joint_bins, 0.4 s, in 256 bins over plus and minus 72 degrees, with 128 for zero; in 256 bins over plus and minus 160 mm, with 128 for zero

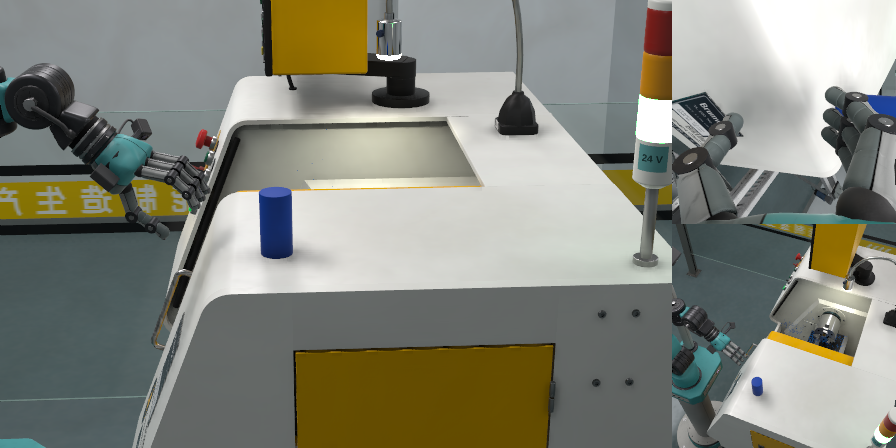R joints 6 -19 101 0 50 16, 390 -37 1377, 73 -7 -68, 62 -33 71, 67, tips 0 -42 122, 19 39 123, 0 39 123, -19 39 123. Camera 529 -1418 1871, 5 94 -35, 100 -5 -1

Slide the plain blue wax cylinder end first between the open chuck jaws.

136 127 139 129 86 191 164 128 121 128 128 134 128 128 134 128 128 134 128
